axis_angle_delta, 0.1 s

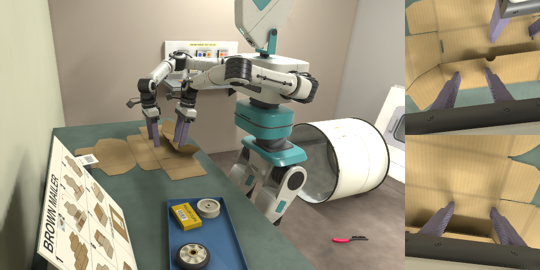R 522 -152 16, -11 0 -99, -2 -100 0, 83. L 443 -44 38, 21 -1 -98, -3 -100 0, 57. Base. Camera 883 1075 554, -41 -83 -37, -90 43 4

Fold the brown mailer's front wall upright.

right position: -0.3 -0.1 -1.5; rotation: -0.08 0.92 0.39 1.8; gripper: 8.4
left position: 0.9 0.4 -1.1; rotation: 0.34 -0.11 0.94 1.0
base: 0.0 0.0 0.0
